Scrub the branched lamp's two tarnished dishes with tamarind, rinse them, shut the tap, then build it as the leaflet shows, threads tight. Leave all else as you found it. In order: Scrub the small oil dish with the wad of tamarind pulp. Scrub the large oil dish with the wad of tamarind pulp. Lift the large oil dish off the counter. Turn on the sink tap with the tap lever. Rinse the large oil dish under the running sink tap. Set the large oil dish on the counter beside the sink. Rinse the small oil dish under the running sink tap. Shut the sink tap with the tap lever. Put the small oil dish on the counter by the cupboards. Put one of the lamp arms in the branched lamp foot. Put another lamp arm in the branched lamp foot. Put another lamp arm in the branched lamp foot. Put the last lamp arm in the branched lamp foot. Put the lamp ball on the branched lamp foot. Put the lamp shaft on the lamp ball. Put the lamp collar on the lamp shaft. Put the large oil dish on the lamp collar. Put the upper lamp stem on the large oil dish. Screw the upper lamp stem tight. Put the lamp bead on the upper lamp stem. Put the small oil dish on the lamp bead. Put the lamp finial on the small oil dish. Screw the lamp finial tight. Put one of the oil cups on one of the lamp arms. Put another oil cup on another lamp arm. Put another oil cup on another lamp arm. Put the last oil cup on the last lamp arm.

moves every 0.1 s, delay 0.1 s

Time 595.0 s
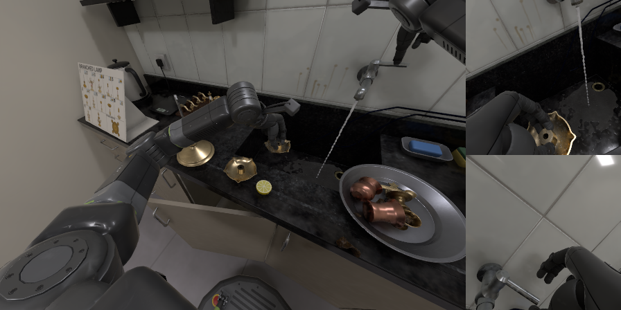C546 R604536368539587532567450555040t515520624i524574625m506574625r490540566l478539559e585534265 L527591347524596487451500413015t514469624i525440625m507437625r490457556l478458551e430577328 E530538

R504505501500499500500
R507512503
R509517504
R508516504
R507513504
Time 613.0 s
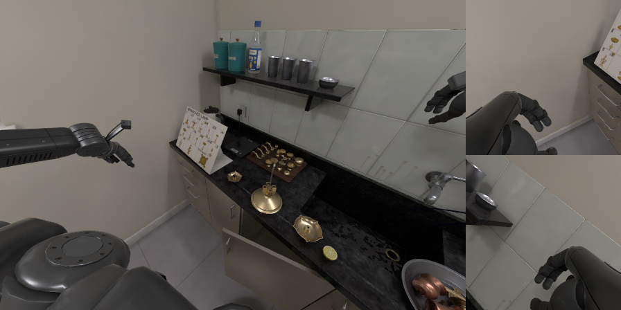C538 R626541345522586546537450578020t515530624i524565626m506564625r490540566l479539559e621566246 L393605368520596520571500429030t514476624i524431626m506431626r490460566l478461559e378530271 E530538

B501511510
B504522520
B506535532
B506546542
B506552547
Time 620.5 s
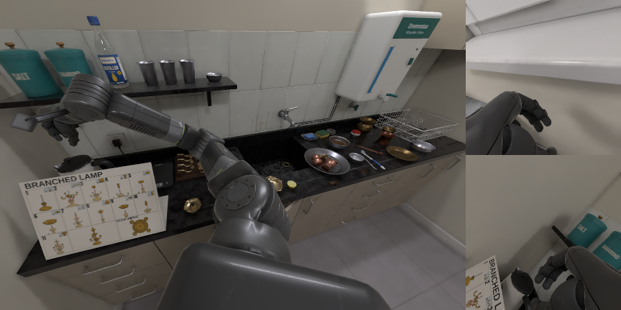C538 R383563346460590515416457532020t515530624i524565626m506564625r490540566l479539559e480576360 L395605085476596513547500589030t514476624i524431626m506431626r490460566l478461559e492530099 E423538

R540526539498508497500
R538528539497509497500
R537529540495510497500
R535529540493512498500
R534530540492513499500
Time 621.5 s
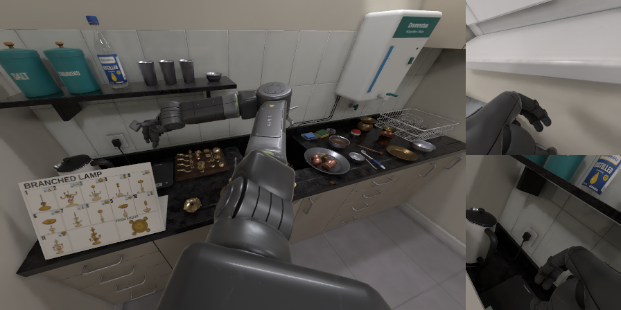C538 R417593385467594507435472571020t515530624i524565626m506564625r490540566l479539559e526540362 L395604085475596513547500589030t514476624i524431626m506431626r490460566l478461559e492530099 E423538

R519545537489515502500
R514549534489514502500
R509552531489513502500
R504556528489512502500
R499557526489511502500
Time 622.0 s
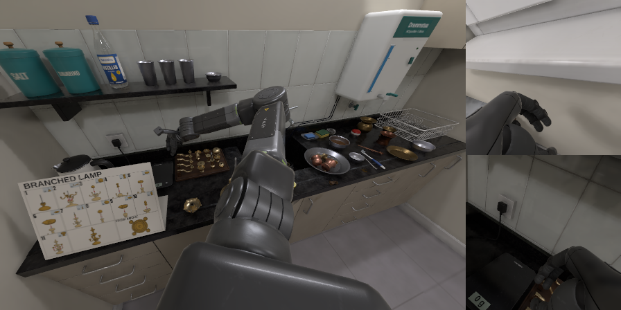C538 R423617401464593496454486588020t515530624i524565626m506564625r490540566l479539559e523548363 L395604085475596513547500589030t514476624i524431626m506431626r490460566l478461559e492530099 E423538

R496557523489510502500
R495555521490510502500
R496546517492509502500
R497533513494506501500
R498517507497503501500
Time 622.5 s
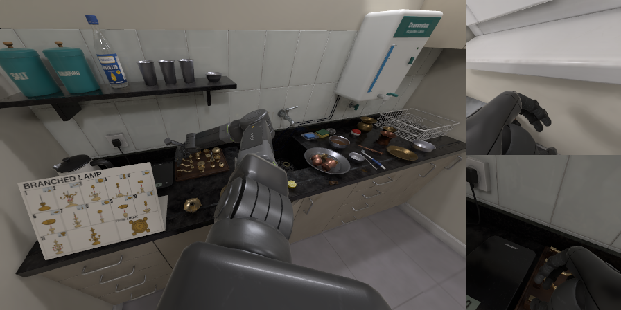C538 R422641409460591487468500595020t515530624i524565626m506564625r490540566l479539559e515565365 L395604085475596513547500589030t514476624i524431626m506431626r490460566l478461559e492530098 E423538

R498506502
R499500500501501500500
hold
hold
hold
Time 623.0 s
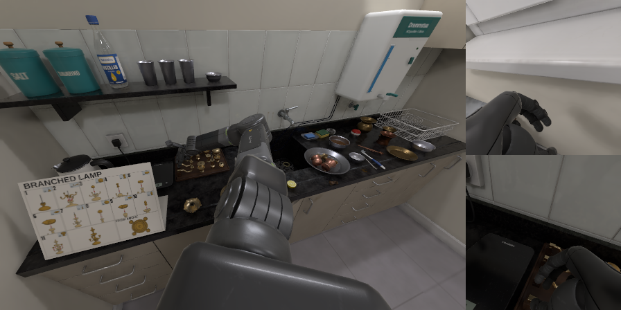C538 R422643410460591487469500595020t515530624i524565626m506564625r490540566l479539559e514566365 L395604085475596513546500589030t514476624i524431626m506431626r490460566l478461559e492530099 E423538

hold
hold
R497500499
hold
hold
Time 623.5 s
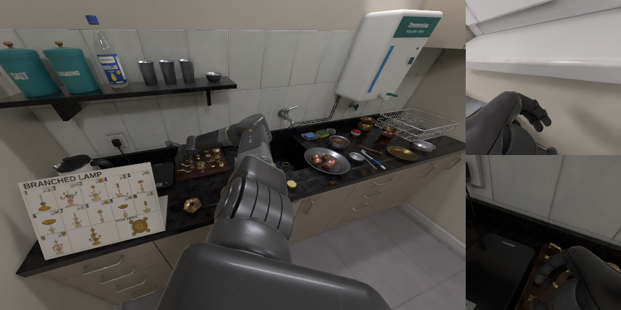C538 R421643410460591487469500595020t515530624i524565626m506564625r490540566l479539559e514567365 L395604085475596513546500589030t514476624i524431626m506431626r490460566l478461559e492530099 E423538

hold
R500508502
R500516504499499500500
R500523504
R499522503
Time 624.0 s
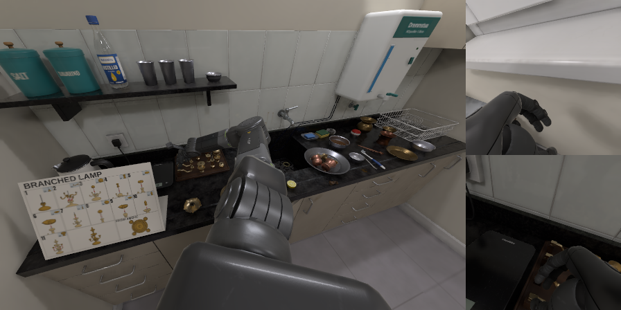C538 R422648411460590486468501595020t515530624i524565626m506564625r490540566l479539559e513570365 L395604085475596513547500589030t514476624i524431626m506431626r490460566l478461559e492530099 E423538

R499522500
R499518500
R499511500
hold
hold
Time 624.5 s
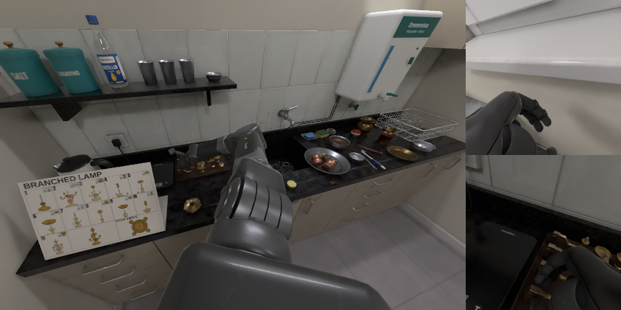C538 R422655411460590486468501595020t515530624i524565626m506564625r490540566l479539559e511575364 L395604085475596513547500589030t514476624i524431626m506431626r490460566l478461559e492530099 E423538

Rt500503500i500497500m500497500
R499500500t500506500i500494500m500495500
Rm500495500
Rt500505500i500494500m500495500
Rt500505500i500494500m500495500
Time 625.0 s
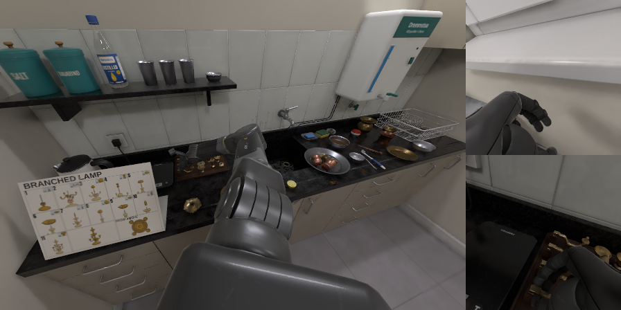C538 R421655411460590486468500595009t515535625i524559626m506559626r490540566l479539559e511575364 L395604085475596513547500589030t514476624i524431626m506431626r490460566l478461559e492530099 E423538

Rt500505500i500497500m500494500
Rt500505498i499496498m500497498
Rt501515494i498492497m500494496r500500498l500500498
Rt502524490i497488495m499490494r500500497
Rt503526489i497487495m499489494l500500497
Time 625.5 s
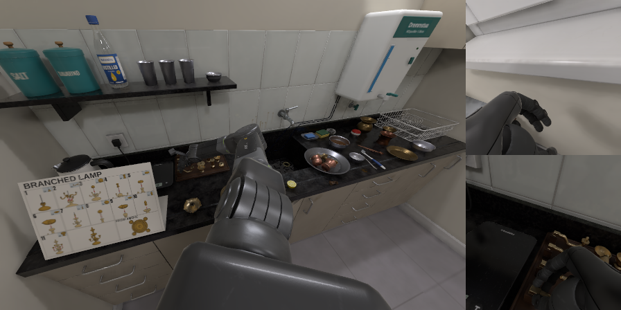C538 R422655411460590486468501595005t515537624i524557626m507556625r490540564l479539558e511575364 L395604085475596513547500589030t514476624i524431626m506431626r490460566l478461559e492530099 E423538

Ri497486494m499488494r500500497
Rr500500497l501501498
Rl501501498
Ri497487495r500500497l501501498
hold
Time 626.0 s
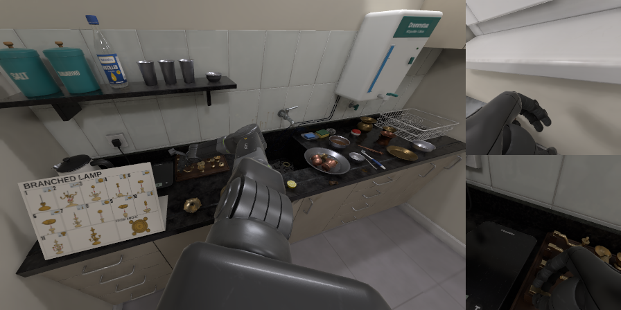C538 R422655411460590486468501595004t515537624i524556625m507556625r490540560l479540554e511575364 L395604085475596513547500589030t514476624i524431626m506431626r490460566l478461559e492530099 E423538

Rr500501497l500500498
R499497500501500499500
R499492500501500497500l500500498
R499484500501500496500r499501498
R498476500501500496500
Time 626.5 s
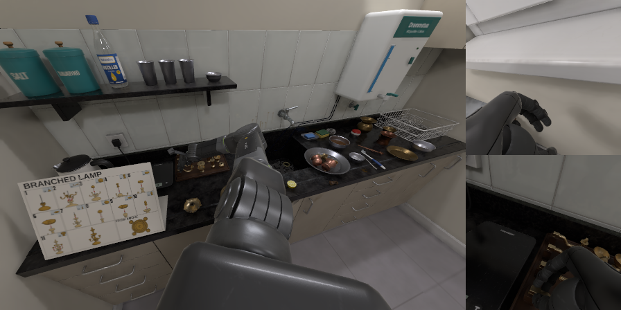C538 R422653411462592487468501595004t515537624i524556626m507556625r490541557l479541552e511573364 L395604085475596513547500589030t514476624i524431626m506431626r490460566l478461559e492530098 E423538

R500471499501498497500r499501499l500501499
R504471498501495498500
R509478496500489499500
R514486494500484500500
R517492493500481500500
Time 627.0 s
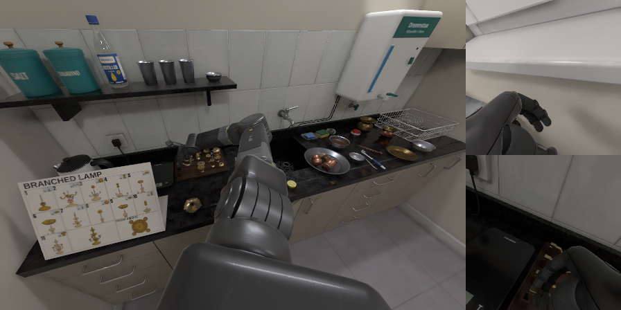C538 R425642410467593484457500590004t515537624i524556626m507556625r490542556l478542551e516564365 L395604085475596513546500589030t514476624i524431626m506431626r490460566l478461559e492530099 E423538

R518493493500481499500
R516493494500481499500
R516493494500482499500
R515494494500482500500
R516493493500481500500
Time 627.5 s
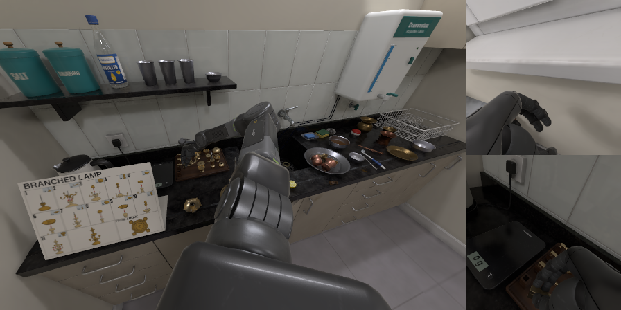C538 R434639406474593475432501573004t515537624i524556626m507556625r490542556l478542551e520556364 L395604085475596513547500589030t514476624i524431626m506431626r490460566l478461559e492530099 E423538

R516493492500479500500
R517492493500479500500
R517493492500479500500
R517493492500479499500
R517493492501479499500
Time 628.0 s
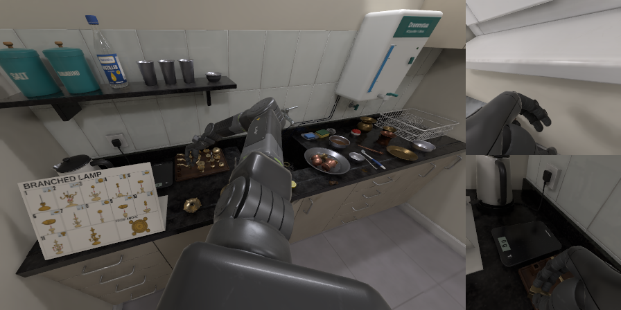C538 R443636402484593468411501546004t515537624i524556626m507556625r490542556l478542551e522553364 L395604085475596513547500589030t514476624i524431626m506431626r490460566l478461559e492530098 E423538

R518493492501479500500
R518493492500479500500
R518493492500479500500
R517493492500480499500
R518493492500480499500
